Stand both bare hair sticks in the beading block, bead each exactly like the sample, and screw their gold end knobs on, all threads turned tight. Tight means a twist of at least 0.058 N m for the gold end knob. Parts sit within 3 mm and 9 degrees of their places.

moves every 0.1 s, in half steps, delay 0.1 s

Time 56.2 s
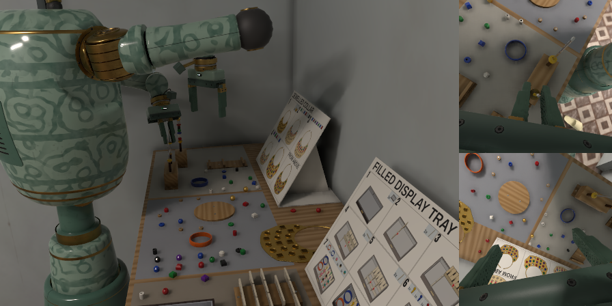C519 R479577573500600500429500570110e510515507 L443618620521586454409500458016e362555659

L497530500500500500510
hold
L499504498
hold
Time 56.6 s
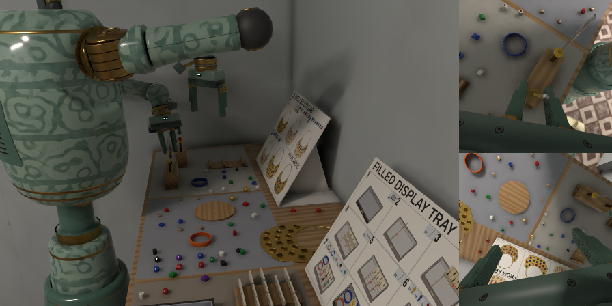C519 R479577573500600500429500570110e510515507 L443623620521586454409500459026e362557658

hold
hold
R501506492500500500460 L496494508
R502514480500500500460 L492490516
R503526462498502501460 L489478521502498499500
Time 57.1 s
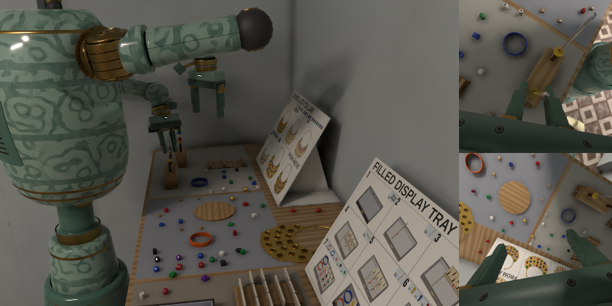C519 R479578572500600500429500570078e510515506 L443623621521586454409500458026e362557659

R505538445497504502460 L489462521503496500500
R505550425495504507470 L491438517501490502500
R502558412493506508500 L494418512501482502500
R498560403493508508500 L498404507504476502500
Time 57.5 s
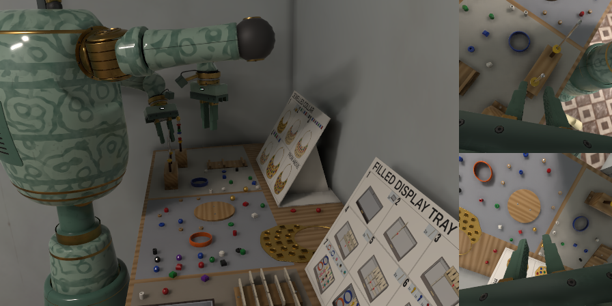C519 R481587559497600497431500572023e510519496 L441613625523587456412500453026e358552661

R492558399492508509500 L498398504504472502500
R487552399490508510500 L503396508502468503500
R481548398490510510500 L508398517504464505500
R476544397490510510500 L518400529504464505500
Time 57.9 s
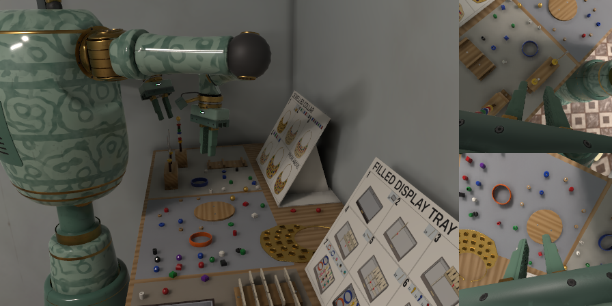C519 R479599538490599492435499576023e506526477 L441592627530588465424500435026e354543665

R471542395490510510500 L524404540504464505500
R471540395489510511500 L528410549502462503500
R470538397490512513500 L533414558502462503500
R467538396490512513500 L538422564502464506500
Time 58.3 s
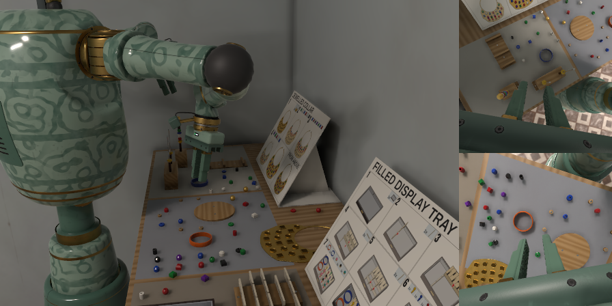C519 R473609516481597486441500581023e496529458 L446572636536590476444500417026e356533666

R467538396491510512500 L540426568502466506500
R469538395491510512500 L541430569502468503500
R470536397491510512500e446472453 L539434569502472503500e518474494
R470536397491510512500e458464469 L532444561502480503500e535466490
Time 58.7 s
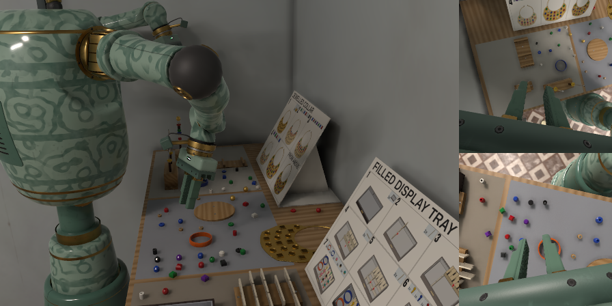C519 R467617494470594483448499585023e481528443 L455556650538592486466500406026e362523665

R470536397491510512500e468462479 L528456549501486502500e533466490
R471538395491508512500e476470486 L521470534503492500500
R470538397493508511500e494470499 L512482519
R471540401495508509500e510476510 L505490509
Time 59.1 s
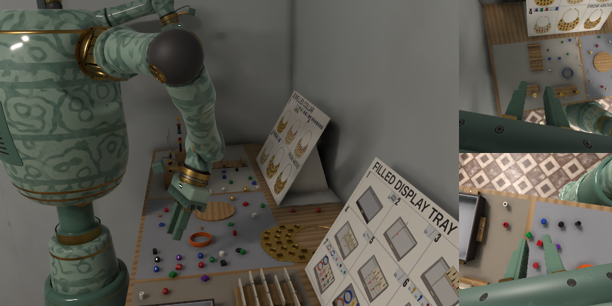C519 R460626472461590480454499589023e474520438 L460548659538592490475500403026e369517663

R473542407495506509500e522488516
R479542425495504507500e526504517
R485538445497504502500e528514519
R492532471498502501500
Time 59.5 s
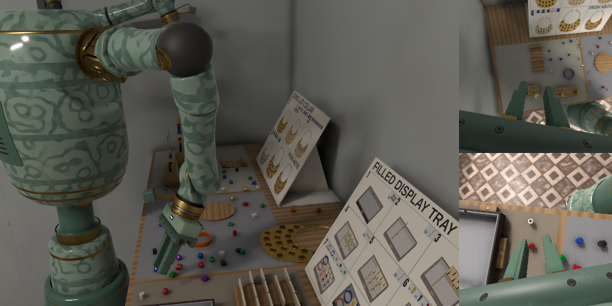C519 R455635455455587479458500591023e478518440 L461547660538592491475500403026e369516663

R497524490
R500514500
hold
hold
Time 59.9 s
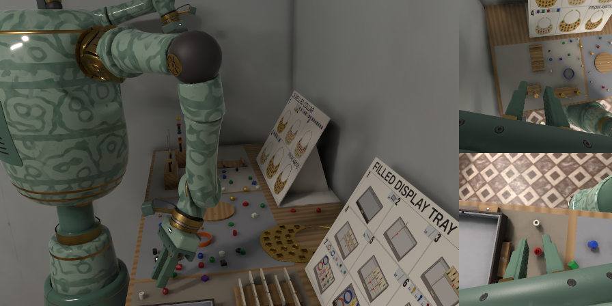C519 R455640452455587479458500591023e482522443 L461547660538592491475500403026e369516663

hold
R503506500
R507512502
R510522503
R508528501
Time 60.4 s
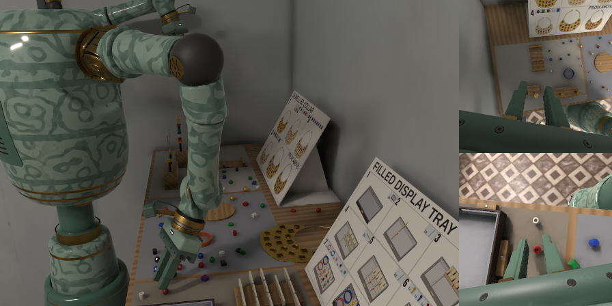C519 R456641453455587479458500591023e482523444 L461547660538592491475500403026e369516663

R506526501
R503516500
R500506500
hold
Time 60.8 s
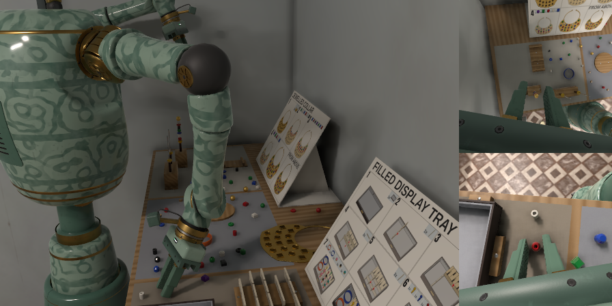C519 R457646453455587479458500591023e485527446 L461547660538592491475500403026e369516663

R499500498
R499500498500500500487
hold
hold
hold
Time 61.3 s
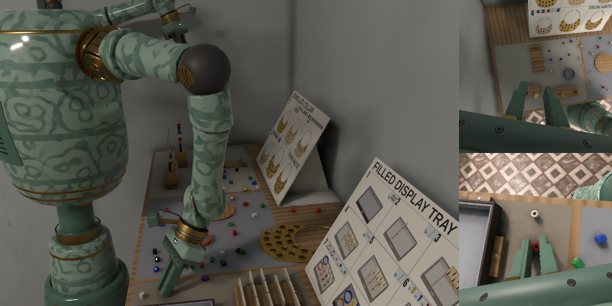C519 R457646453455587479458500591013e485528446 L461547660538592491475500403026e369516663

R500494500
R500486500
R499474508
R498464520
R498458542500502500500
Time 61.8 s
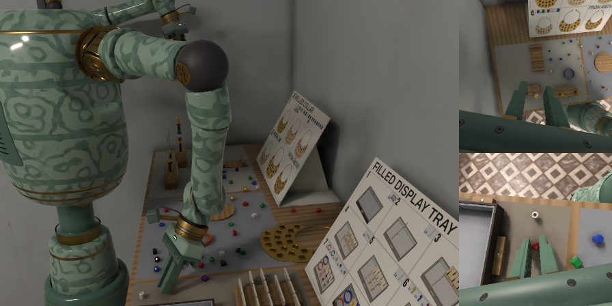C519 R457642454455587479458500591013e483524444 L461547660538592491475500403026e369516663

R496458566
R495460588500504500500
R495460601500504500500
R494462606501504502500
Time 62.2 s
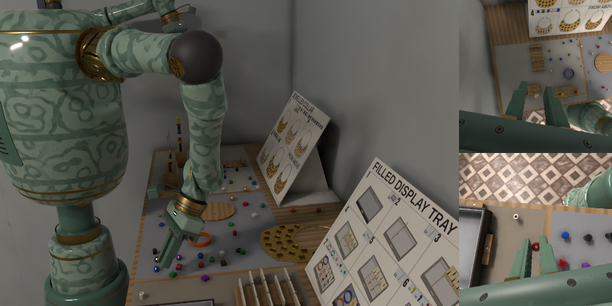C519 R456634466455587480460500592013e482522443 L461547660538592491475500403026e369516663

R493464607501506502500
R491466609
R492464610500506500500
R494466609500506500500
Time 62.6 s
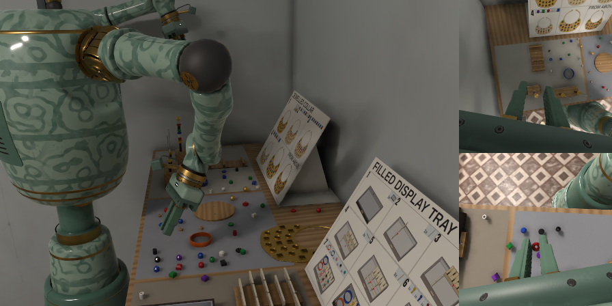C519 R455627488454587481463500593013e487527447 L461547660538592491475501403026e369516663

R494466609501506502500
R493468607501506502500
R494470609500506500500e545542574
R494472609500506500500e545536584
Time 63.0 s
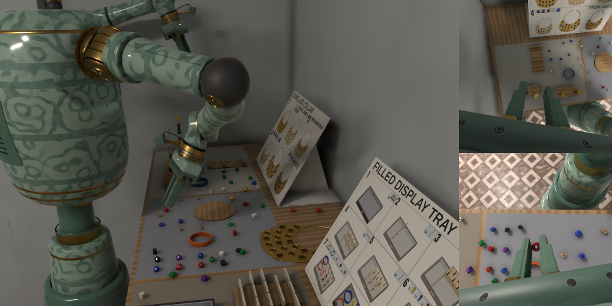C519 R454619511453587483467500594013e495536458 L461547660538592491475501403026e369516663

R495474608501506502500
R494474609501506502500
R494476609502506499500
R494478609502506499500
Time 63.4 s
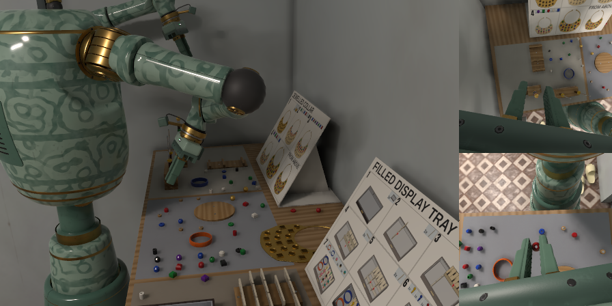C519 R453613534452586485471500596013e503544477 L461547660538592491475501403026e369516663

R495480611503506500500
R493480612503506500500
R493478612502506499500
R495478611500506500500
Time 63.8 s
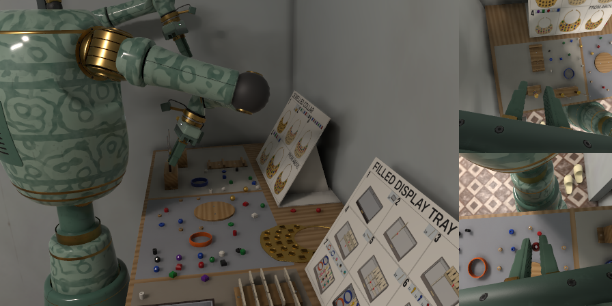C519 R451609558452587487474500597013e507549499 L461547660538592491475501403026e369516663

R496480612500506500500
R495480611503506500500
R495480611503506500500
R495480611502506499500
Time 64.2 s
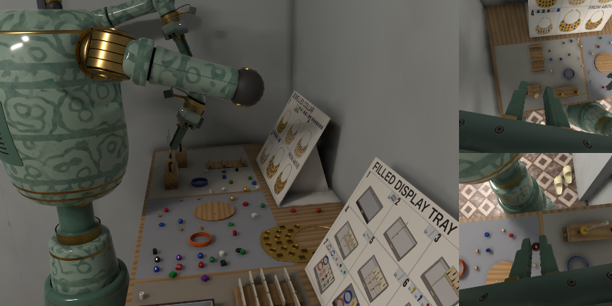C519 R450603584451586489479500598013e504549525 L461547660538592491475500403026e369516663

R496482612502506499500
R497482609
R497482606502504499500
R497486596
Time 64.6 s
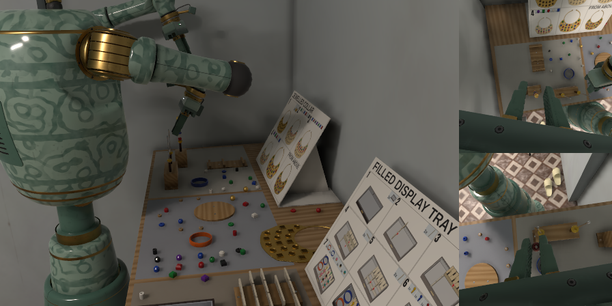C519 R449599607450586490481501598013e495546545 L461547660538592491475500403026e369516663

R497492581503504498500
R499500557
R502506532
R504510512
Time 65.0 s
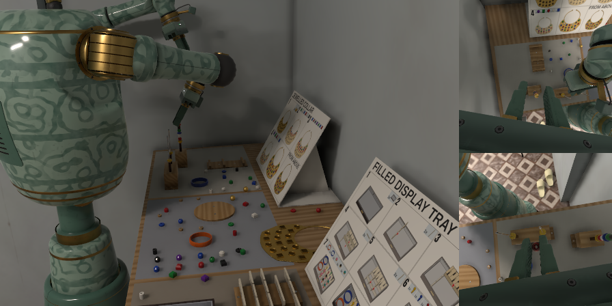C519 R448597622451587491483500599013e489543555 L461547660538592491475500403026e369516663

hold
hold
hold
R490500497
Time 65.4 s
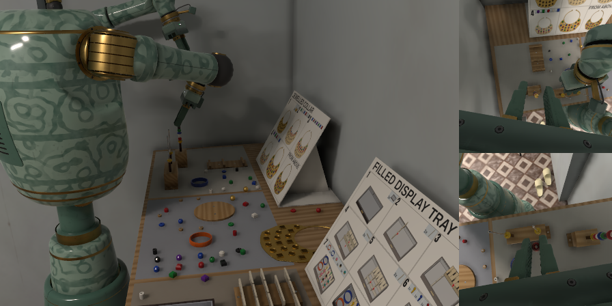C519 R448598623451587492484500599013e487544556 L461547660538592491475500403026e369516663

R479500496
R465498491
R457498488
R464500490
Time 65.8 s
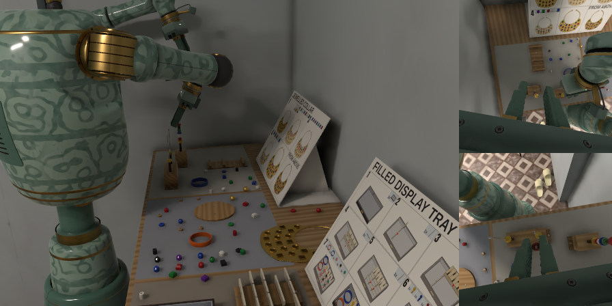C519 R444598623451587492484500599013e487544556 L461547660538592491475500403026e369516663

R478504494
R490508497
R496510498
R500518500
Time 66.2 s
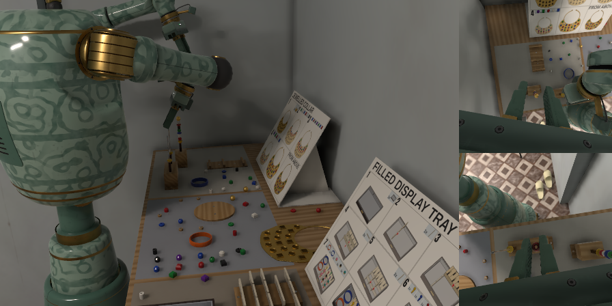C519 R439599621451587492484500599013e487546556 L461547660538592491475500403026e369516663

R500530500
R500550500
R500564500500500500500
R501568502
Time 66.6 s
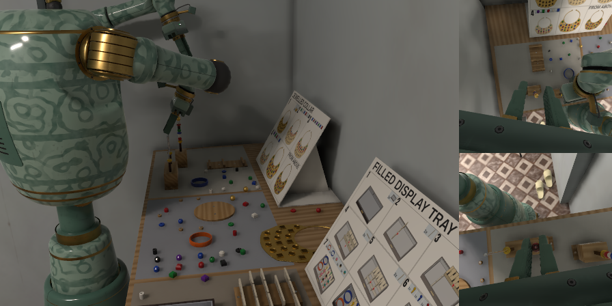C519 R439607621451587492484500599013e484551556 L461547660538592491475500403026e369516663

R498562501
R498546501
R500530500500500500510
R500514500
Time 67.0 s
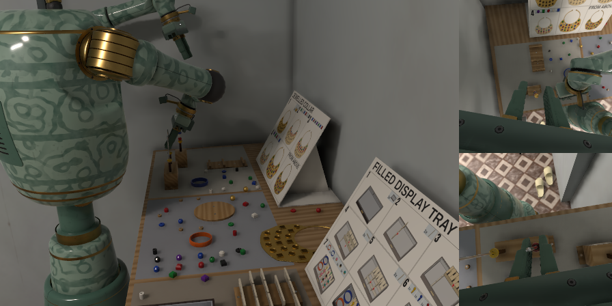C519 R439619622451587492483500599013e481556557 L461547660538592491475500403026e369516663

hold
hold
hold
hold
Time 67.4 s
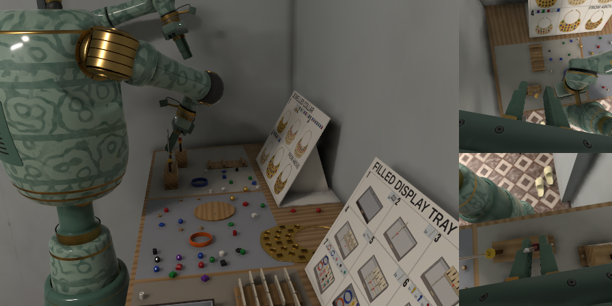C519 R439620622450586492483500599013e481556557 L461547660538592491475500403026e369516663

hold
hold
hold
hold
hold
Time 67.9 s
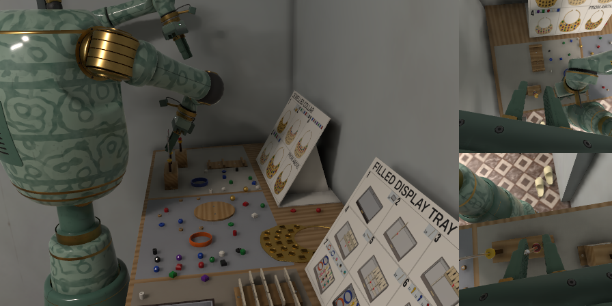C519 R439620622450586492483500599023e481556557 L461547660538592491475500403026e369516663

R508496501
R518490501
R535478496500504500500
R545466485500508500500
R548452465500516500500
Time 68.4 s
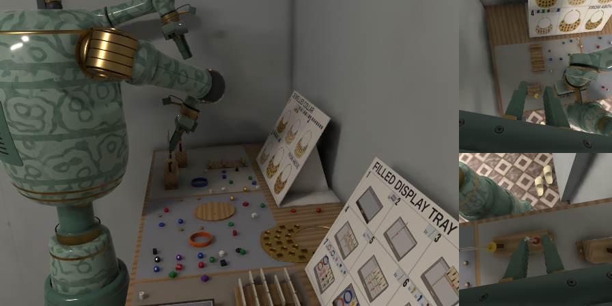C519 R443618622450586492484500599023e483554556 L461547660538592491475500403026e369516663

R547446443500524500500e570490417
R548452425500530500500e573498395
R551466412500534500500e564502384
R553478408498536501500
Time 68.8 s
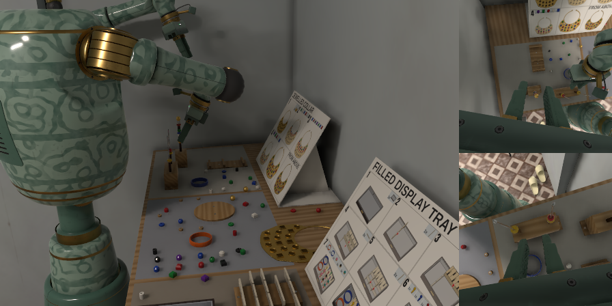C519 R453608612450587501500499600023e496552540 L461547660538592490475500403026e369516663

R554482407498538501500
R553488405498540501500
R553490405498542501500
R553492405498544501500
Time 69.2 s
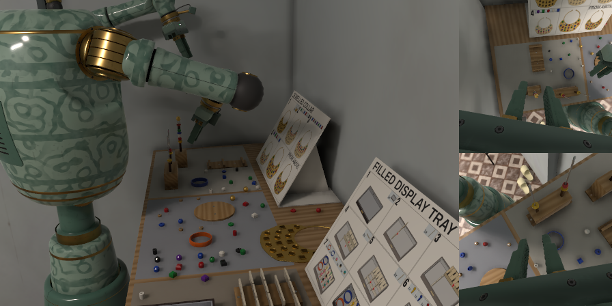C519 R465604592452587514528499596023e505551513 L461547660538592490475500403026e369516663

R553494405500546500500
R557496407500546500500
R562498411498546501500
R573502418498548501500
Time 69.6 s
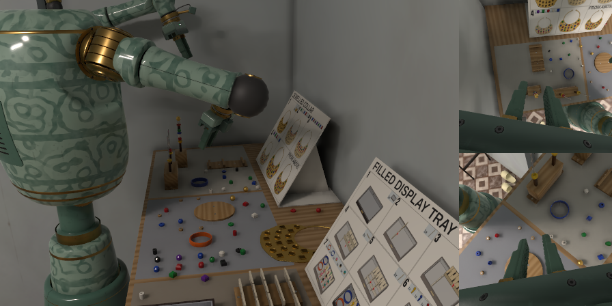C519 R477603573460587529558499582023e505547484 L461547660538592490475500403026e369516663

R580506424500548500500
R589512435500548500500
R595516443500550500500
R602520456500550500500
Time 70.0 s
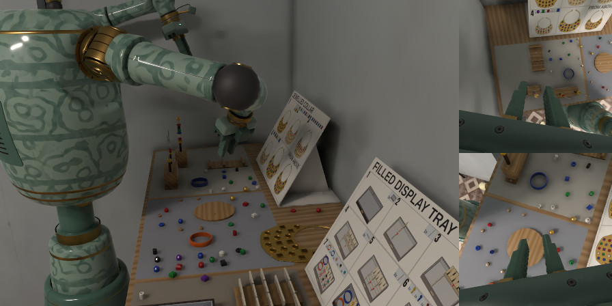C519 R493604557472586542583500557023e498538464 L461547660538592491475500403026e369516663

R607524465499548498500
R610530475499548498500
R609532481499548498500
R609534483500546500500
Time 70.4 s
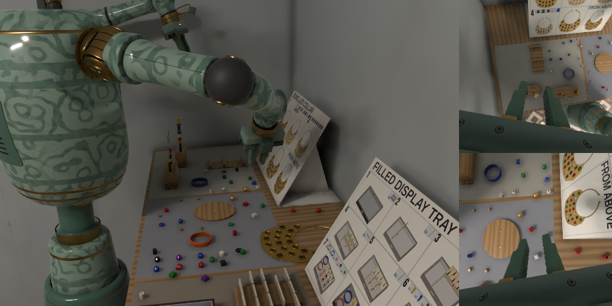C519 R516610549488587549597500524023e496535459 L461547660538592491475500403026e369516663

R607538485500542500500
R606546486500540497500
R603552488500540497500
R592562491499536498500
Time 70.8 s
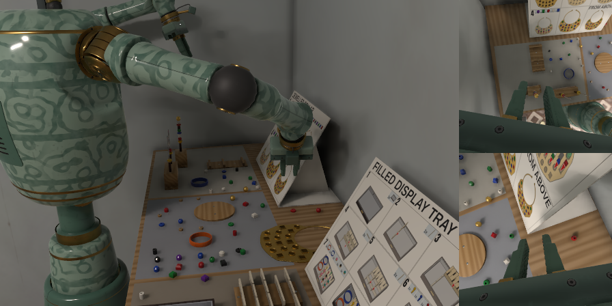C519 R539618545503586550600501493023e498541464 L461547660538592491475501403026e369516663

R580572496499532498500
R559572497499526498500
R539566498499520498500
R520548500
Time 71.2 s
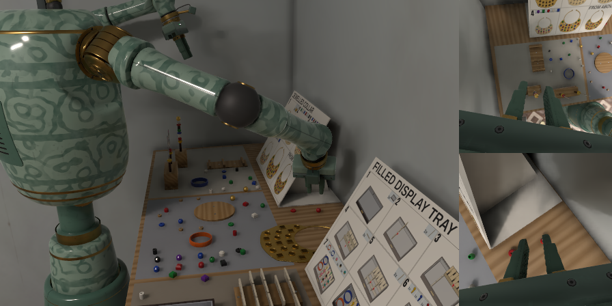C519 R556632544514587548595501470023e500551473 L461547660538592491475501403026e369516663

R504532502
R500516503
hold
R498500501
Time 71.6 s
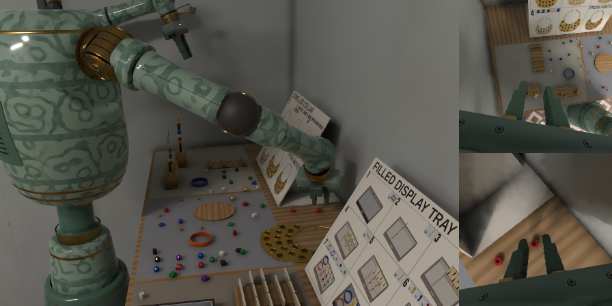C519 R558639544517587547594501465023e499556478 L461547660538592491475500403026e369516663

hold
hold
R497504502
R497510505
